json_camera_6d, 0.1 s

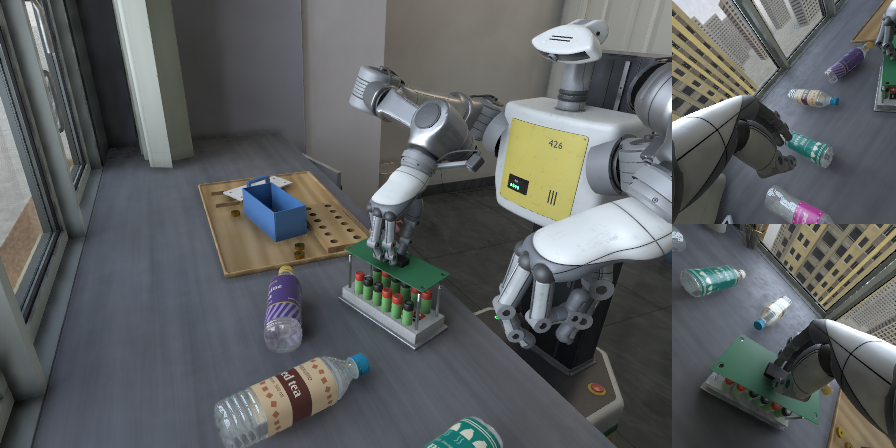R 104 51 793, -1 91 43, -76 27 -59, 17, tips 16 33 134, 26 65 136, 7 66 135, -11 46 60. L 208 104 449, 0 90 44, 100 1 -2, 24, tips 15 -31 134, 26 -70 135, 7 -71 136, -11 -43 71. Base. Camera 521, 0 -90 -43
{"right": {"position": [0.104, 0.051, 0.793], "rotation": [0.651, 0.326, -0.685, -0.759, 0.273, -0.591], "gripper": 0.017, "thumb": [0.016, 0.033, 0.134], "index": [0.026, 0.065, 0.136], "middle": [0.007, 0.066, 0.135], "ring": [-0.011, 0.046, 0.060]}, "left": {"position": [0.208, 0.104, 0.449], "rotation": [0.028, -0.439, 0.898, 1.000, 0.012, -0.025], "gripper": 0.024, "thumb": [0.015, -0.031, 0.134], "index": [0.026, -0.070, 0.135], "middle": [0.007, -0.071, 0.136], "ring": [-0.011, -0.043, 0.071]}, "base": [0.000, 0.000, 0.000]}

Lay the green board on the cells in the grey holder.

{"right": {"position": [0.103, 0.050, 0.793], "rotation": [0.651, 0.326, -0.685, -0.759, 0.273, -0.591], "gripper": 0.002, "thumb": [0.017, 0.046, 0.130], "index": [0.025, 0.057, 0.134], "middle": [0.007, 0.060, 0.133], "ring": [-0.011, 0.046, 0.060]}, "left": {"position": [0.208, 0.104, 0.450], "rotation": [0.025, -0.437, 0.899, 1.000, 0.009, -0.023], "gripper": 0.023, "thumb": [0.015, -0.031, 0.134], "index": [0.026, -0.070, 0.135], "middle": [0.007, -0.070, 0.136], "ring": [-0.011, -0.043, 0.071]}, "base": [0.000, 0.000, 0.000]}
